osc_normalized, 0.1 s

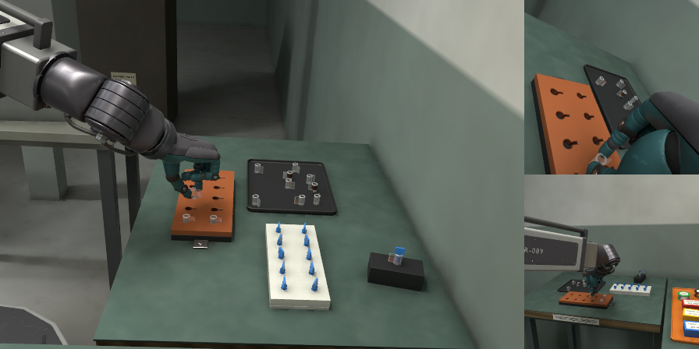R 574 -216 61, 16 6 -99, 85 49 17, 0, tips 24 38 122, 22 60 122, 6 29 74, -8 26 66, -19 29 67. Base. Camera 449 -970 495, 27 84 -46, 96 -28 7

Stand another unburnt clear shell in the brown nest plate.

[-0.014, -0.004, -0.009, 0.000, -0.008, 0.043, 1.00, 0.000, 0.000, 0.000, 0.000, 0.000, 0.000, 0.000, 0.000, 0.000, 0.000, 0.000, 0.000, 0.000, 0.000, 0.000, 0.000, 0.000, 0.000]
